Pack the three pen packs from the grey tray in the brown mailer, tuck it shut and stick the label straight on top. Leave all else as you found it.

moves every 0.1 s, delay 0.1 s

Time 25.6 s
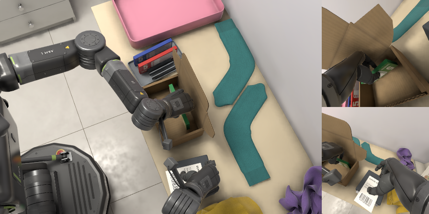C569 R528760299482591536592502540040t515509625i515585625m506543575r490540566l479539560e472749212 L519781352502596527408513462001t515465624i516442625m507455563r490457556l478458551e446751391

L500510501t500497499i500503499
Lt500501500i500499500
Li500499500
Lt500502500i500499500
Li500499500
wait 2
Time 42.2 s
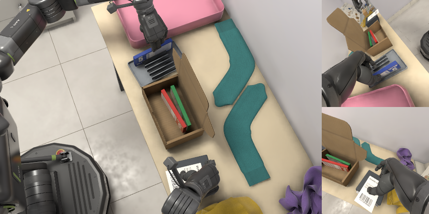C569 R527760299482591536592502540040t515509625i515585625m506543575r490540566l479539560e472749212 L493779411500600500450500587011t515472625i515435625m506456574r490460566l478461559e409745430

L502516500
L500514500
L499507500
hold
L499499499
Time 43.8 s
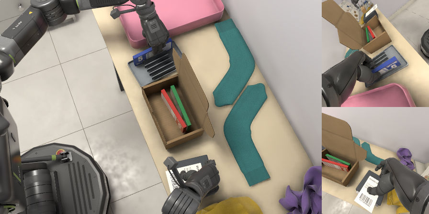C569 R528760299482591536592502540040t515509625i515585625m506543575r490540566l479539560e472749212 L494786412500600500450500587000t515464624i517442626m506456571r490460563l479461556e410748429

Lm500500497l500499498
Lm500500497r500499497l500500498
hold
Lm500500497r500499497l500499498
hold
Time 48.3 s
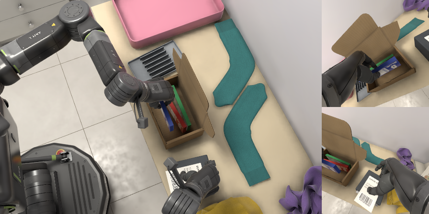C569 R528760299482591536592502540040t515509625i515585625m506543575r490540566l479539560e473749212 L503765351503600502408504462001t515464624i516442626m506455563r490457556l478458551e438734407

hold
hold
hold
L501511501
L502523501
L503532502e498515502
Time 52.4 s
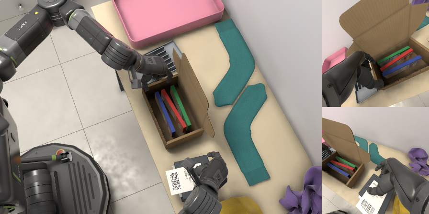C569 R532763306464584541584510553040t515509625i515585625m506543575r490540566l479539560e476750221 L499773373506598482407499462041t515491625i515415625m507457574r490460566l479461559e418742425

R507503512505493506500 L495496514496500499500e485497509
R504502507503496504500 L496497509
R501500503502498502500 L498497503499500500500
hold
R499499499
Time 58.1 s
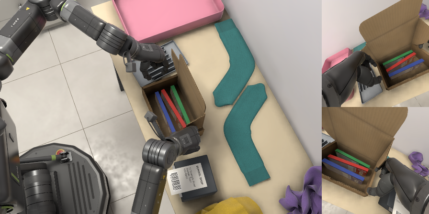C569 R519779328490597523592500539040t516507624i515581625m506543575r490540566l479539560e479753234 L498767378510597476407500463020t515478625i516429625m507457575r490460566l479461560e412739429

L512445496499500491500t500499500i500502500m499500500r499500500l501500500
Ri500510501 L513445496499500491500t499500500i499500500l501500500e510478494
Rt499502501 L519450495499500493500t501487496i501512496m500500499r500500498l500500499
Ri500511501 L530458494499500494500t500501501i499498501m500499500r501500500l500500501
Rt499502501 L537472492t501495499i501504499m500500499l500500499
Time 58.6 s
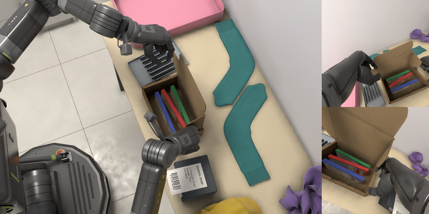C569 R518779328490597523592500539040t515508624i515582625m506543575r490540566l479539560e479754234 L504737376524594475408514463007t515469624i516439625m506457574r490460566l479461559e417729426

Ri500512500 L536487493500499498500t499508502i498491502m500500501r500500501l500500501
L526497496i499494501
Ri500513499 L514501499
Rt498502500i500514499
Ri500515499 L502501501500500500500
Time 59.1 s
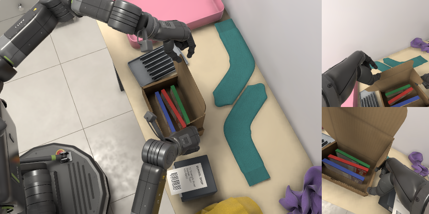C569 R518778328490597523592500539039t515509625i515582626m506543575r490540566l479539560e479754234 L518727373528593475409517462007t515469624i515437625m506456574r490460566l479461560e427725418

hold
Ri500515499 L502501501
hold
Ri500515499
Rt498501500i500516499 L503502501
L504503501
L505503501
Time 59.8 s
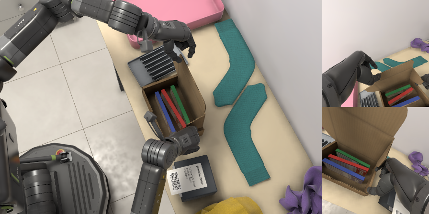C569 R518778328490597523592500539039t515509624i515583625m506543575r490540566l479539560e479754234 L519727373528593475409518462008t515470624i515437625m506456574r490460566l479461560e427725418

Ri500516499
hold
hold
Ri500516498
Ri500515498 L503503502
Rt498500500 L502509502
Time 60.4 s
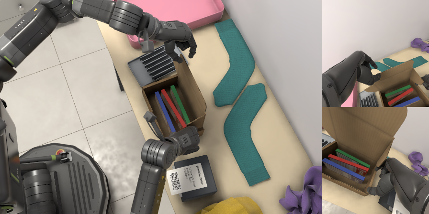C569 R518779328490597523592500539044t516509624i515591625m506543575r490540566l479539560e479754234 L519728373528593475409518462008t515470624i515437625m506456574r490460566l479461560e428725418

Rt498506500i501493501m500500499 L501517502
Rt500515499i502480501m500500497r500500497l500500498 L500520501
Rt500524498i502470500l500500497 L501520501
Rt501526497i503469499m500500497r500500497 L502514500
Rm500500497r500500497l501500497
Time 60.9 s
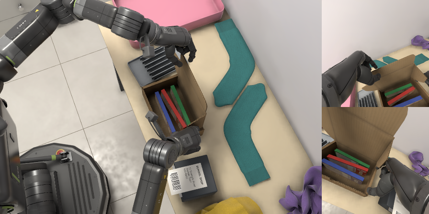C569 R519779328490597523592501539041t516511624i514590625m506543572r490540564l479539557e479753235 L519736373528593475409517462008t515470624i515437625m506456574r490460566l479461560e426729419

Rt500515498i502477498m500500497r500500497
Rt500499501i501485500m500500497r500500497l501501498 Lt500499500i500501500
Rt499489502i501491500m500500497r500500497l500500498 Lt500496500i500504500
Rt499487503i501494501m500500497l500500498
Rt499485503i501496501m500500497r499501498l500501498 Lt500496500i500504500
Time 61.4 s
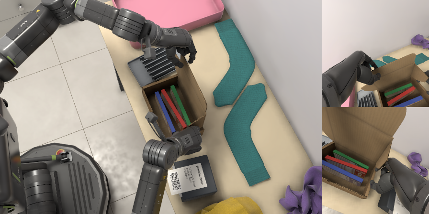C569 R520779328493597524592497539018t516530622i515583625m506544567r491540560l479540554e479754234 L520737373528593475409517462005t515467624i515439625m506456574r490460566l479461560e426730419

Rt499484503i500497501m500501498l500501499 Lt500497500i500504500
Rt499483502i500498500m500500501r499502500l500501501 Lt500497500i500504500
Rt499483502i500498500m500500503r500501502l500500502 Lt500497500i501505500
Rt499483502i500499500m500500504r500501503l500499503 Lt500497500i501505500
Rm500500503r500500503 Lt500497500i501505500
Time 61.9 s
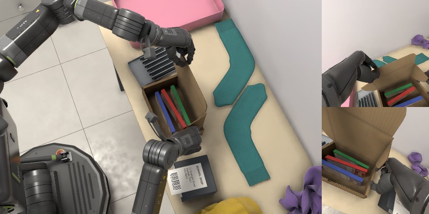C569 R520779328492597524592498539021t516528622i515584625m506544566r490541559l479541554e479754234 L520737373528593475409517462000t515463624i516444626m506456574r490460566l479461560e426730419

Rt499483502m500500503l501499502 Lt500496500i500501500
Ri500499501r500500502l501500502 Lt501494498i501508497m500500499l500500499
Rm500500502 Lt502486495i503516493m500500497r500500497l501500497
Rr500500502 L499500500t503478490i504521489
Rm500500501l500500501 L497500499501500496500t502476489i503518490m500500497r500500497l501499497
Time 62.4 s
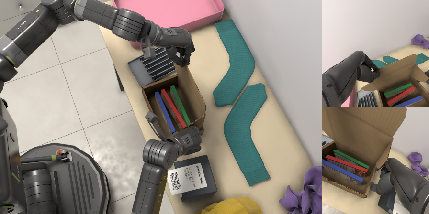C569 R520779328492597524592498539024t516525622i515584625m506544571r490541563l479540557e479754234 L520736373528593475409517462000t515463625i518450625m506456573r490460565l479461559e426730419

Rm500500501 L495501497503500492500m500500497r500500497l501500497e490503508
L491501497505500488500t502479491i503520490m500500497r500500497l500500498
L488502496507500485500t502481492i504522490m500500497r500500497l500500498
Rt499487502 L487504496507500483500
L488506496507500482500m500500497r500499497l500499498
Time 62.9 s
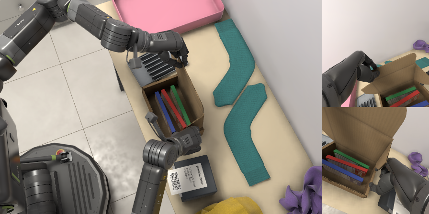C569 R520779328492597524592499539026t516523623i515584625m506544572r490541564l479540558e479754234 L517737372545587482414537464000t516459623i517447626m506456568r491460560l479460554e422733423

L488508496507500483500
Rm500500501 L489510496507500483500t502482492i504523489m500500497l500499498
L489512496507500483500i504522489r499499499
L490515496507500484500e488520505
L491518497508500484500m500499498r499499499l500499499e488522504
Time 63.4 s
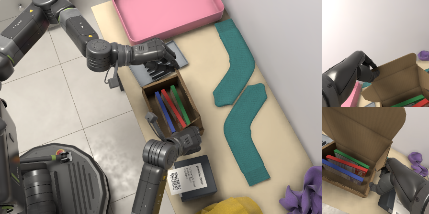C569 R520779328491597523592499539026t516523623i515585625m506544573r490541564l479540558e479754234 L511739370571570492431566471000t516458623i516447626m506456564r490459557l478459552e414742427

L492522497508500484500e488525502
L493526498507499484500t501485494r500498499e489529500
L496529499507499484500e489530498
L500531500507499484500t501486494e490531496
L503533502507500484500e491530495
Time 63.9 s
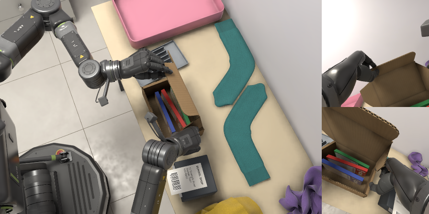C569 R519779328491597523592499539026t516524623i514586625m506544573r490541564l479540558e479754234 L506744368588548499453586480000t517455621i516443626m506455563r490457556l478458551e408753428

L506534503507500484500
L508534504507500485500
L510530505506499488500t503481491i505524489
L511526505504499492500
L510521504502499497500
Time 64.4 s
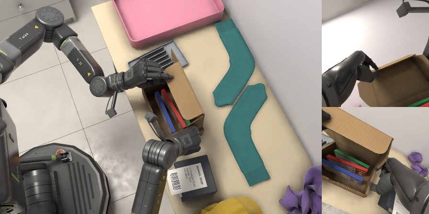C569 R519779328491597523592499539026t516523623i515586625m506544573r490541564l479540558e479754234 L508755368598517504483598492000t515459623i516442626m506455562r490457556l478458551e405767425

hold
L505512503500500503500
hold
hold
hold
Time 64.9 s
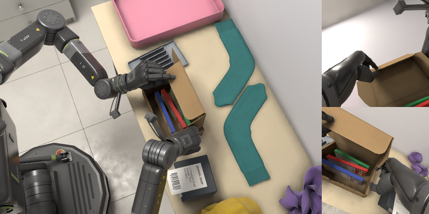C569 R519779328491597523592499539026t516523623i514586625m506544573r490541564l479540558e479754234 L509757369599513503488599494000t514459623i515440627m506455562r490457556l478458551e406769424

L503505502498499508500t503489496i503517495
L501499502496499513500t500499500i500502500
L500493501495499515500t500501500i500499500
L499488500494499515500t500499500i500501500e502481507
L497484501494500515500t500500499i500501499
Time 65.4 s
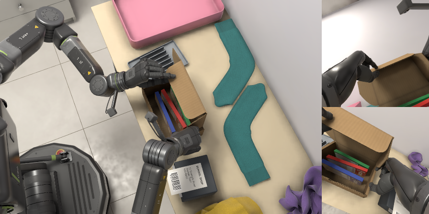C569 R519779328491597523592499539027t516523623i514585625m506544573r490541564l479540558e479754234 L508755368596527503474596489000t514460623i515437628m506455562r490457556l478458551e405767425

L494481504494500515500t500501500i500501499
L489478509494500516500t500508500i499495498m500500502r500501501l500501501
L486477513493500518500t501505501i500499499r500501502
L488482518493503518500t501509501i500495498m500503504r500500504l501503503
L493491521493506517500t501512501i500493499m500500505r500501504l501501505
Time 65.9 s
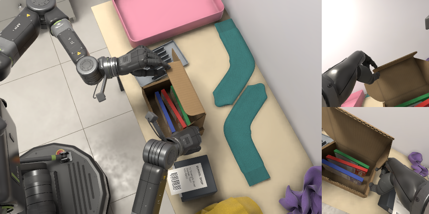C569 R520779328491597523592499539027t516523623i514585625m506544573r490541564l479540558e479754234 L503746372585552498449583479005t514465624i515435626m506455564r490458557l478459552e403754430

L499502525492509516500t500517501i500489500m500500504r500503504l501501503
L504510527492512515500i500490500m500500503r500502504l500500502
L506514528492513514500t500508500m500500506r500501505l500500502
L506514528492513513500i500498500r500499503
L506512525493511512500r500500502l500500502
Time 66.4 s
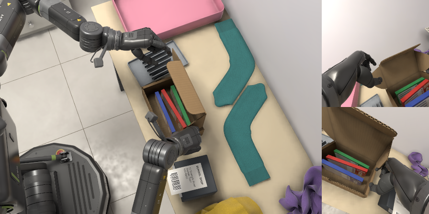C569 R520779328491597523592499539027t516523623i514585625m506544573r490541564l479540558e479754234 L502749384566571476425563481028t515482625i515423625m506457572r490460565l478461557e390742437

L506511523493510511500r500500501e494479502
L506511520494510510500l500500502
L507509519495509509500
L508509516495508508500l501500501
L511509514495508508500e512506498
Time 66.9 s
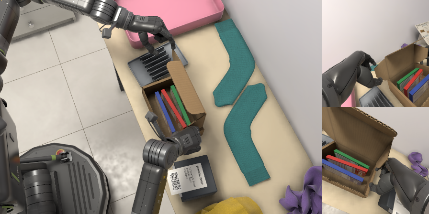C569 R520779328491597523592499539027t516522623i514585625m506544573r490541564l479540558e479754234 L505755395547578458413547489029t515483624i515423625m506456574r490460566l478461559e387734438

L518512514495511510500e526515494
L526513513495515511500
L531511511495517511500
L533512508495516510500
L532511504495514509500
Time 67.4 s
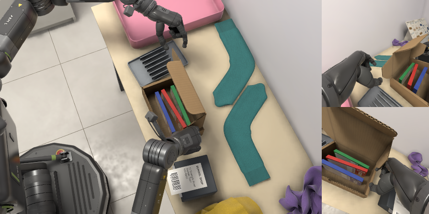C569 R520779328491597523592499539027t516522623i514585625m506544573r490541564l479540558e479754234 L515761401521579443405531507029t515483624i515423625m506456574r490460566l479461559e403739433

L528512498496512507500
L518509488498507504500
L510507483500502502500
L504504488
hold
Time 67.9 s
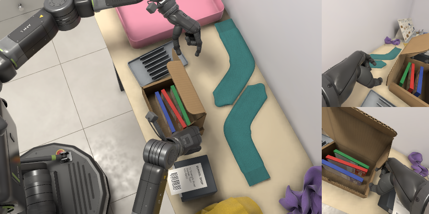C569 R520779328491597523592499539027t516522623i515584625m506544573r490541564l479540558e479753234 L525765397506577437405523520029t515483624i515423625m506456574r490460566l479461559e424742421

hold
hold
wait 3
L498498499
hold
hold
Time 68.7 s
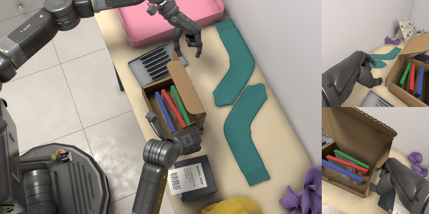C569 R520779328491597523592499539027t516522623i515584625m506544573r490541564l479540558e479753234 L525766396506578437405523519029t515483624i515423625m506456574r490460566l479461559e423742421

L500499499
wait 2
L492500497
L485500494e482499513
L480500492500499498500
L481498491499498496500
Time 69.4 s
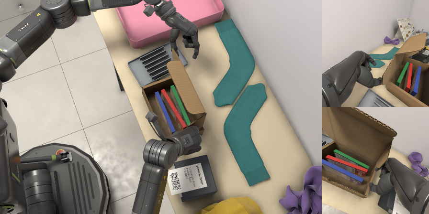C569 R520779328491597523592499539027t516522623i514584625m506544573r490541564l479540558e479754234 L521765395506578437405523519029t515483624i515423625m506456574r490460566l479461559e419742424

L481498488498496495500t501501500
L482498486498495495500t502502500
L484497483499495494500
L487497481499494494500t504503500
L490496479498493493500
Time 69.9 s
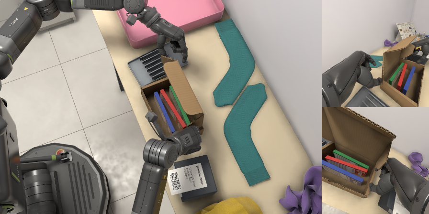C569 R520779329491597523592499539027t515522623i515584625m506544573r490541564l479540558e479754234 L513765389518576437406532512029t512483624i515423625m506456574r490460566l479461559e405743432

L492496479498492492500t505502501
L495496481498493492500t505501501
L498497485498495493500t505501501
L499498490498497495500t504499500
Lt502498500
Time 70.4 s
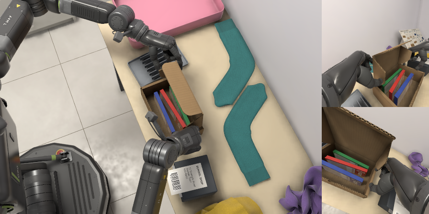C569 R520779329491597523592499539027t515522623i515584625m506544573r490541564l479540558e479754234 L510763380535570438410544500032t515486625i515421625m506456574r490460566l479461559e398742435

Lt500492499i501507499m500500499r500500499l500500499
L501499499t500487498i501513498m500500497r500500497l500500497
Lt501483497i502517497
Lt501490499i501511499m500500497r500500497l501500497
Lm500500497r500500497
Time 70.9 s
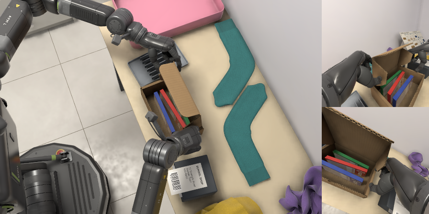C569 R520779329491597523592499539027t515522623i515584625m506544573r490541564l479540558e479754234 L510762379537569438411546499020t515477623i515427625m506456572r490460564l479461557e398742435

Lt501499500i501505500m500500497r500500497l501499498
Li500504500m500500497r500500497l500500498
R495516499 Lt500501500i500503500m500500497r500499498l500499498
R495511498 Lt500502501i500502500m500500499l500499500
R496505498498499503500 Li500501500m500500501r500499501l500500501
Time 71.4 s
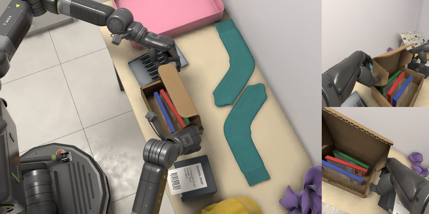C569 R520779329491597523592499539027t515522623i515585625m506544573r490541564l479540558e479753234 L510762379537569438411546499017t515475623i515429625m506456567r490460560l479460554e398742435

R496500498 Lm500500503r500500502l500501502
R496498499499499502500i500498500 Lt501501500m500500503r500500503l500501502
R496498501t500497500i501498500m500500501r500500502l500500501 Li501500500m500500503l500500502
R497501502 Lt501501500r500500502l500500502
R498507501500499500500r500499501 Lm500500502
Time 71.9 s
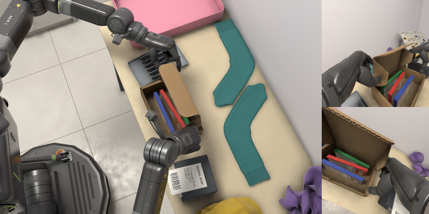C569 R518778328488597521592502540040t515510625i514586625m506544573r490541565l479540558e479753235 L510762380537569438411546499020t514477624i515428626m507456570r490459562l478460556e397742435

R498513500i501498500 Lt501499500i500502500r500500501
R498519499 Ll501500501
R499521499i501499501e499506499 Lm500500501r500500501
Le502496500
hold
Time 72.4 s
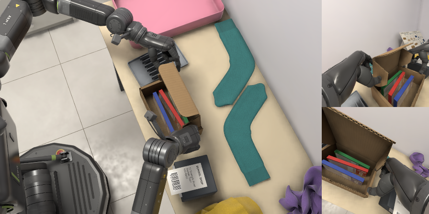C569 R518778329489597522591501541041t515508624i515584625m506544574r490540566l478540559e479753235 L509762379537569438411546499021t514478624i515428626m507456572r491459564l479460558e397742435

hold
L501500499501499500500
L496501499501497498500t501500500i500500499
Rt499502500i501501500 L490501497501496496500t501503500i500497499m500500501r499500501l500500501
R497521499 L488502496501496496500t501507501i500495500m500500502r500500502
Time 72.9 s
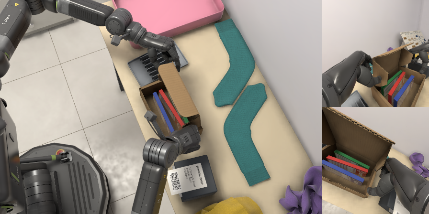C569 R519778329490597523591500541041t516508624i515583625m506544574r490540566l478540559e479753234 L509762379539569439412547497021t514478624i515427626m507456572r491459564l479460558e397740435

L488502495501497496500t501507500i500496500e490488503
Ri500501501 L489503494501498497500t502506500r500500501l500501501e490497503
Rt499502501i500501501 L488506492502499498500t502504500e489512502
Rt499502501 L488508492503499498500i501503500
L488511492503498499500t501498500i501502500
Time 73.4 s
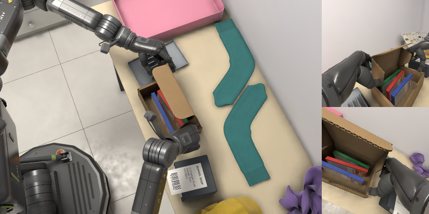C569 R518778329490597523591500541041t515508624i516584625m506544574r490540566l478540559e479753235 L503764378546568442415552494033t514485624i514418625m507456574r490460566l479461559e391737437

Ri499502500 L489512493503498500500t501491499i501509500m500500499r500500499l500500499
L490513494t502482497i502518498m500500497r500500497l501500498
L492513494501499501500t503474494i503529495l501500497
L496510496501499502500t503478495i503527495m500500497r500500497
Ri499501500 Lt502489498i502517497m500500497r500500497l501500497
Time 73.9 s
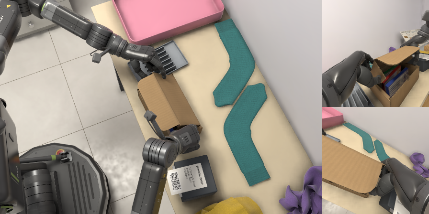C569 R518778329489597522591501541040t514509624i516585626m506544574r490540566l478540559e479753235 L497769375548569447416554494016t515472622i516426625m507456572r490460564l479461558e386747437

L501502500t501498501i501508499m500500497r500500497
Lt501502502i500504500m500500497r500500497l500499498
Lt500504502i499501500m500500497r500500497l500500498
Rt501501501 Lt500505501i499499500m500500497l500499498
Lt501505501i500498500r500499499l500499499
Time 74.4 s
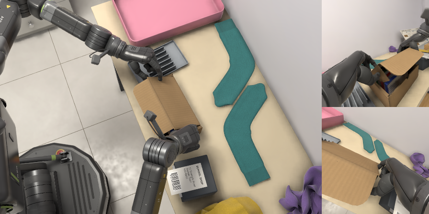C569 R518778329489597522591501542040t514509624i516585626m506544574r490540566l478540559e479753235 L496770374548570447415553494008t515467622i516432625m507456567r490460560l479461554e385747437

Ri498501500 Lt501504501i500498500m500500501r499498500l500499500
Lt502504501i500498500m500500503r499499502l500500502
Rt501500500 Lt501503501m500500503r500500503l500500503
Lt501503500m500500503
Lt501502500m500500503r500500502l500500502
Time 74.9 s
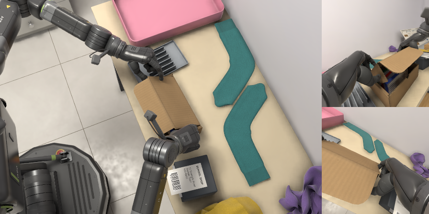C569 R518778329489597522591501542040t514509625i515585625m506544574r490540566l478540559e479752235 L496770375548570447415553494016t515473624i516427625m507456568r490459560l478460555e385747437

Rt502500500 Lr500500502
Lm500500502l501501501
L502501499499500502500t501502501i500499501
L503501499497499506500t501507501i500496501m500500502r500500502l500500501
L504502500495499511500t501512501i500493501m500500502l500500502
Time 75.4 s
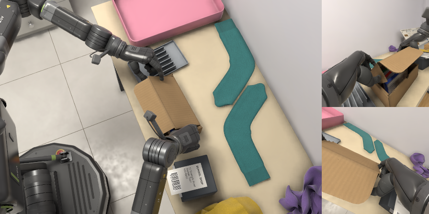C569 R518778329489597522591500542040t514509624i515585625m506544574r490540566l478540559e479753235 L496770375546571447414551493020t514475624i515426625m507456572r490459563l479461557e386747437

L504503501493499515500t501512500i500493500m500500502r500500502
L505503502493498517500t501510500i500494500
Rt503500501 L505502502492498518500t501507500i499497499r500501501l500500501
L504502501493499516500e510490499
Ri499501500 L503502501494499512500
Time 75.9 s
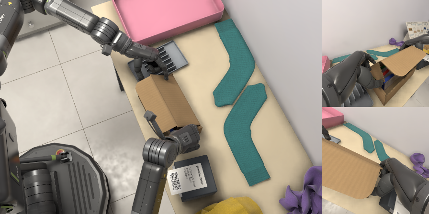C569 R518778329489597522591500542041t515509624i515585625m506544574r490540566l478540559e479753235 L497771375529573438404525486040t514490624i515415625m507456574r490460566l478461559e390741437

L502502500497499508500t501499500
Rt503501500 Lt501491499i500508500m500500499r500500499l501500499
Lt501490499i501509500m500500497r500500498l501500498
Lr500500497l500500497
Lt501492500i501510500m500500497
